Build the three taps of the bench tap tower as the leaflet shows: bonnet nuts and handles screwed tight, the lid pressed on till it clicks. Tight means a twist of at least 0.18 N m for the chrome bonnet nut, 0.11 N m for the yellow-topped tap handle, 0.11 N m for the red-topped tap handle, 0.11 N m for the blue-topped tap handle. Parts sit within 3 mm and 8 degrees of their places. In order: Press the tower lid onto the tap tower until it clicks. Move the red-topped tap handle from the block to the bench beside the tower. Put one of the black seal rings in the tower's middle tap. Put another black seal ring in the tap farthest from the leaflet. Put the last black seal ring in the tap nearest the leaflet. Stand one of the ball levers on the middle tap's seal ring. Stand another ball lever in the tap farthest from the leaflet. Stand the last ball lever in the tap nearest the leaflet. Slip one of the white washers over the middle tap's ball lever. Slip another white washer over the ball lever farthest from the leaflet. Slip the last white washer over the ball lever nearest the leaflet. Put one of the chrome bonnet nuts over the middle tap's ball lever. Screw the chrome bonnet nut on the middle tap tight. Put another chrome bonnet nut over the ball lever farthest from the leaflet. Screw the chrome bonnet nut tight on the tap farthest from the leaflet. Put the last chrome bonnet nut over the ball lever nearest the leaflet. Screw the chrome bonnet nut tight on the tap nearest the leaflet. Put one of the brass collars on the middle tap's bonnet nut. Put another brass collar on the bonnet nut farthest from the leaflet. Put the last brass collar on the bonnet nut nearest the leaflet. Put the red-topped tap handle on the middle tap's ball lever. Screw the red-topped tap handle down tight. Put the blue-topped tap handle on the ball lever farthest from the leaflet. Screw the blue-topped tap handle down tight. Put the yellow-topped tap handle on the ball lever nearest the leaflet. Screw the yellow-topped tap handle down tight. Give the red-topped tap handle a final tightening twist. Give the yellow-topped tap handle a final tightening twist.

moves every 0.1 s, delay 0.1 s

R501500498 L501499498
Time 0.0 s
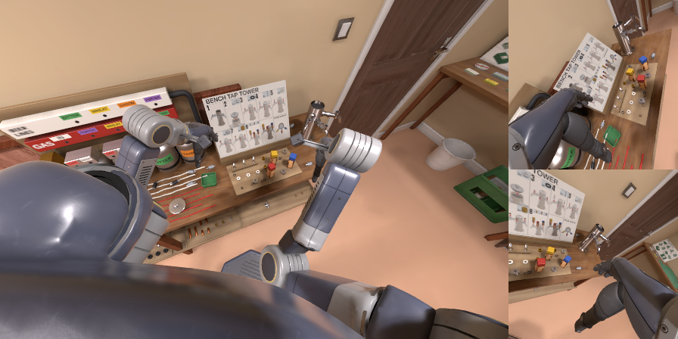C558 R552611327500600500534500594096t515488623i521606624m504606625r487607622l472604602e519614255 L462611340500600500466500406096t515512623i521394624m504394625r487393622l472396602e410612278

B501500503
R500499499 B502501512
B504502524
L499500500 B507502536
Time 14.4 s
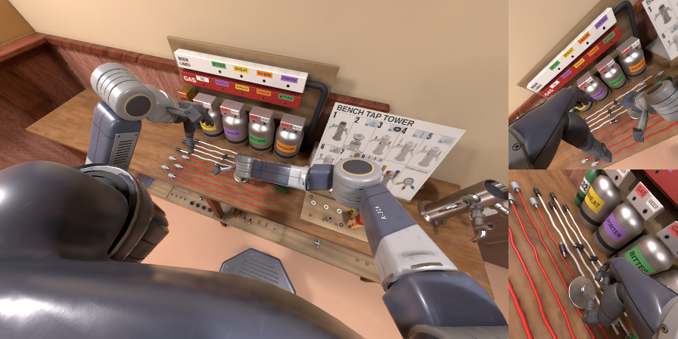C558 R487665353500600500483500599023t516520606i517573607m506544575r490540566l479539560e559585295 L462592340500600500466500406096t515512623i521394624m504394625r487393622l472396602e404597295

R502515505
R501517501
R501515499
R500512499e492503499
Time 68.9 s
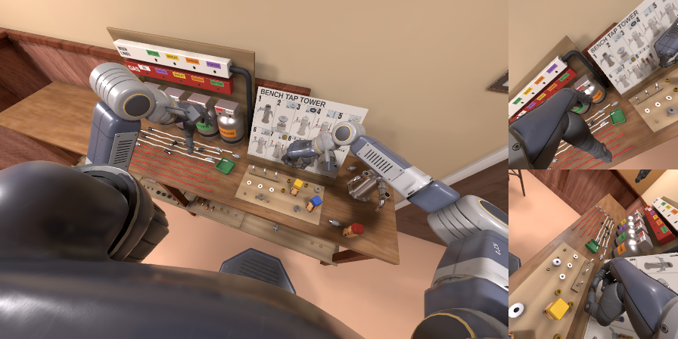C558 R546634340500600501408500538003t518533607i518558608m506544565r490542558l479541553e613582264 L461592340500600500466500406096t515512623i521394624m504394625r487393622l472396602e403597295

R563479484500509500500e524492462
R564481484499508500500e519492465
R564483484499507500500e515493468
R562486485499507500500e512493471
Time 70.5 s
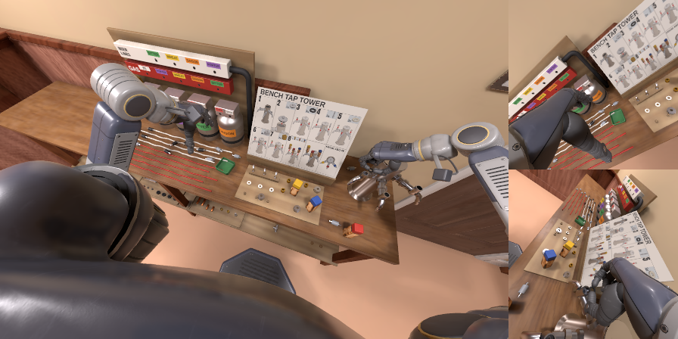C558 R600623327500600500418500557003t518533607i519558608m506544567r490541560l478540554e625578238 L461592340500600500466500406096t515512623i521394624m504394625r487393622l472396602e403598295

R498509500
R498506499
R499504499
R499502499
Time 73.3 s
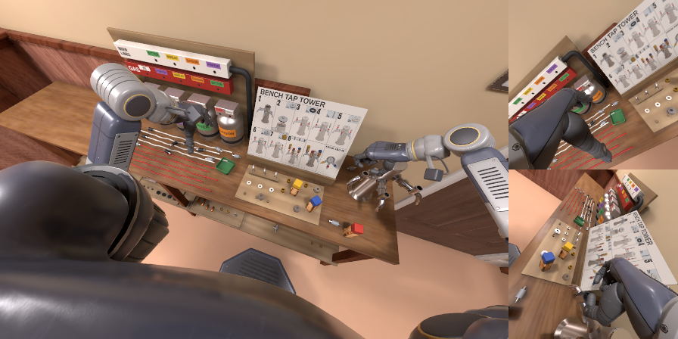C558 R594622329500600500420500560010t517530606i518565607m506543573r490540565l479539559e624578240 L461592340500600500466500406096t515512623i521394624m504394625r487393622l472396602e403598295

R453511514500512500500t500502499i500497499m500500497r500500497l500501498e496504512
R447516515500515500500t500500499i500499500m500501500r499500500l501500500e494506517
R445520515501518500500t500502499i500497499m500500499r500500499l500500499e492506521
R445522516501520500500t500499501i500501501m500500502r500500502l500500501e489507526
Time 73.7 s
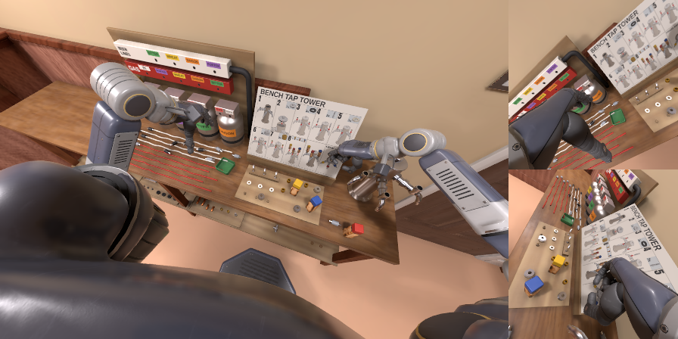C558 R572629336500600499436501576008t517531605i518563607m506544573r490540565l479539558e622580247 L461592340500600500466500406096t515512623i521394624m504394625r487393622l472396602e403597295

R445523516501520501500l500500501e484510532
R446524515501520501500
R447526515501519500500
R447527515501518500500
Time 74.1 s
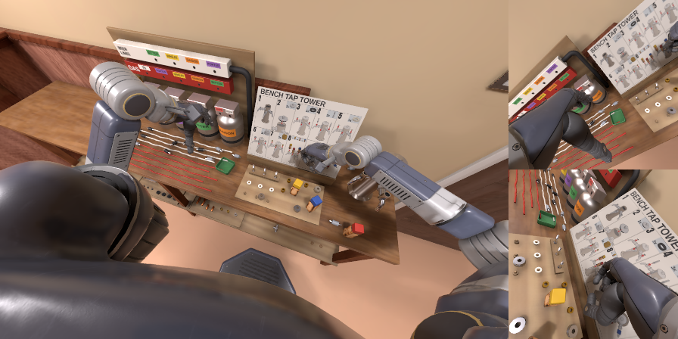C558 R548640343499600500461500592009t517530606i518564608m506543574r490540566l479539559e613586262 L461592340500600500466500406096t515512623i521394624m504394625r487393622l472396602e403597295

R451528514501517500500e460524532
R458527512501514499500
R469524509500509499500
R482519505500505500500
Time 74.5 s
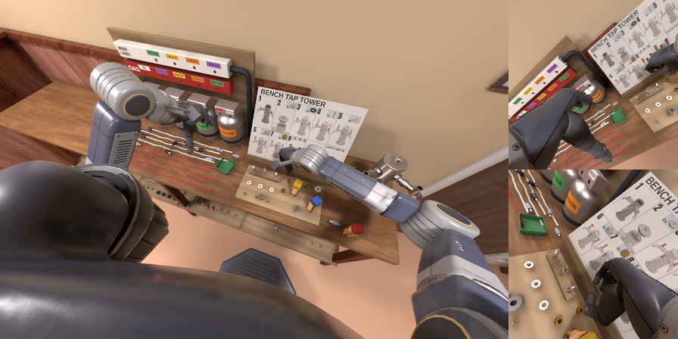C558 R530651349500600500480500598009t517530606i518564608m506543574r490540566l479539559e597595273 L461592340500600500466500406096t515512623i521394624m504394625r487393622l472396602e404598295

R493511501501503500500
R499504499
hold
hold
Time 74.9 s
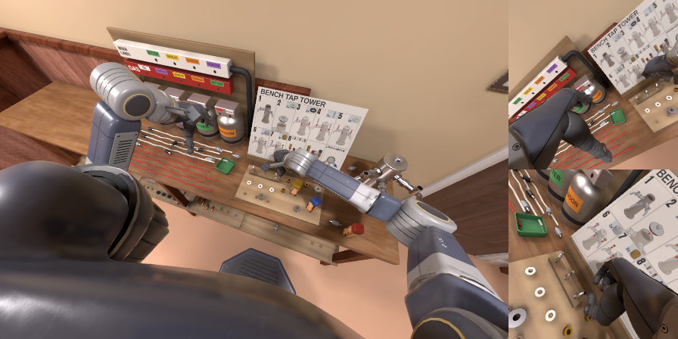C558 R528655350500600500482500598009t517530606i518564608m506543574r490540566l479539559e594597274 L461592340500600500466500406096t515512623i521394624m504394625r487393622l472396602e403598295

hold
R500510499
R500519499
R500520499e495505499
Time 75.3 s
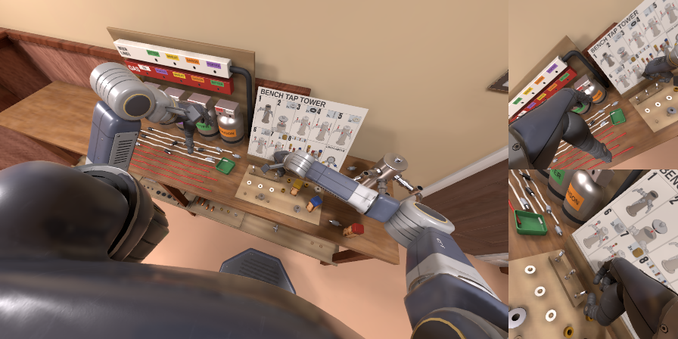C558 R528659350500600500482500598009t517530606i518564608m506543574r490540566l479539559e593599273 L461592340500600500466500406096t515512623i521394624m504394625r487393622l472396602e403598295

R501517499
R501514498
R500509498
R500504499
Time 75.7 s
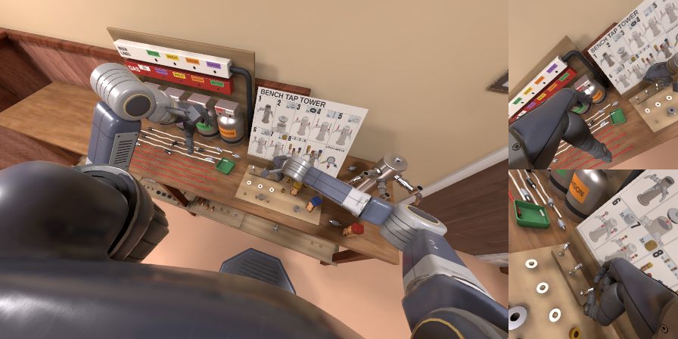C558 R528665350500600500482500598009t517530606i518564608m506543574r490540566l479539559e592601273 L461592340500600500466500406096t515512623i521394624m504394625r487393622l472396602e403598295

hold
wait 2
Rt500505500i500495500
hold
Ri500495500
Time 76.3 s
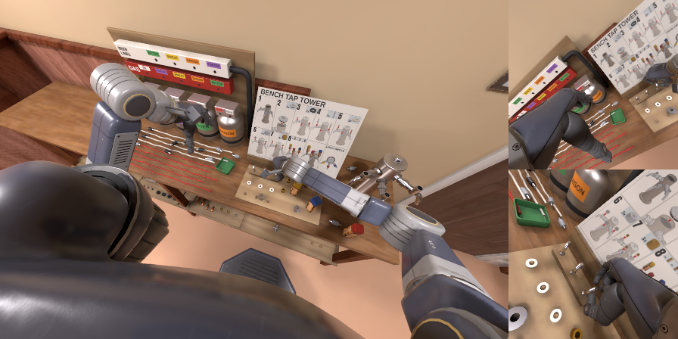C558 R528666350500600500482500598005t517532606i518562608m506543574r490540566l479539559e592601273 L461592340500600500466500406096t515512623i521394624m504394625r487393622l472396602e403598295

Ri501495500
Ri501495500
Rt500501500i501495500
Rt500502500i500495500
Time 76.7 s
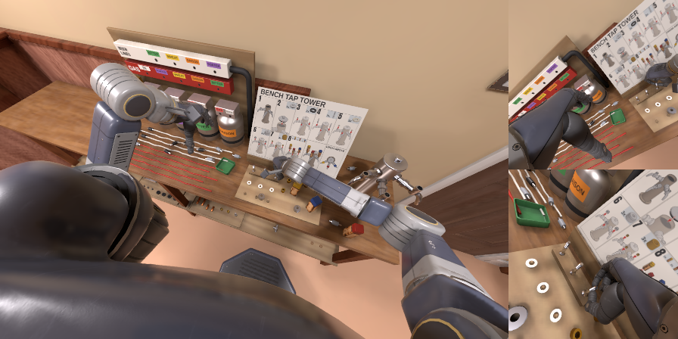C558 R528666350500600500482500598000t517535606i519556608m506543574r490540566l479539559e592601273 L461592340500600500466500406096t515512623i521394624m504394625r487393622l472396602e403598295

Rt500500499i500499499
Rt501503498i501497497m500500499r500500499l500500499
Rt501506497i501495496m500500497r500500497l501500497
R501498499t501506497
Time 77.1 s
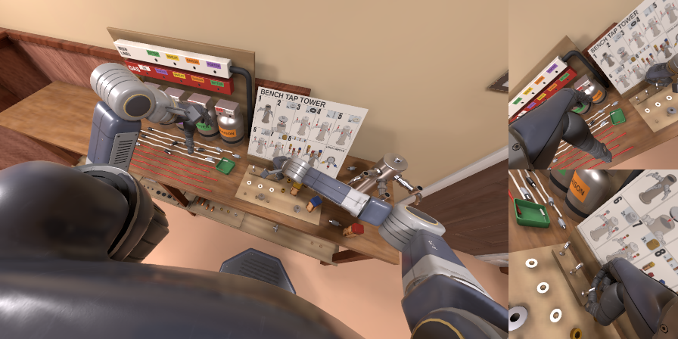C558 R528666350500600500482500598000t518535606i519554607m507543573r490540565l478539559e592601273 L461592340500600500466500406096t515512623i521394624m504394625r487393622l472396602e403598295

R501494498t501506497i501494497m500500497r500500497l501501497
R501487498m500500497r500500497l501500498
R501480499m500500497l500500498
R506469497i501493497m500500497r500500497l500500498e511487503
